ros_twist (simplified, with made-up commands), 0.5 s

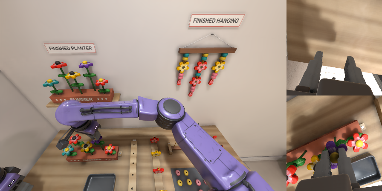R 439 155 195, 13 -7 -99, -44 -90 0, 16. L 318 439 110, 0 0 -100, -19 -98 0, 40. Base. Camera 135 -19 643, 78 -18 -60, -22 -97 0

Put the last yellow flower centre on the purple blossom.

right_twist: {linear: {x: 0.000, y: 0.004, z: 0.000}, angular: {x: 0.00, y: 0.00, z: 0.00}}
right_gripper: {position: 0.032}
left_twist: {linear: {x: 0.000, y: 0.000, z: 0.000}, angular: {x: 0.00, y: 0.00, z: 0.00}}
left_gripper: {position: 0.040}
cmd_vel: {linear: {x: 0.000, y: 0.000}, angular: {z: 0.000}}
